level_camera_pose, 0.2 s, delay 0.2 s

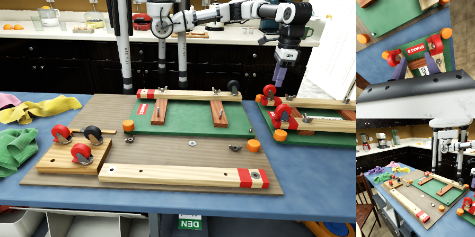R 373 294 737, -1 100 0, 21 1 98, 46. Base. Camera 1263, 1 54 84, 100 -2 0
R593574434499600500521501598046 B500500500

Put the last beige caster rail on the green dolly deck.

B537574459
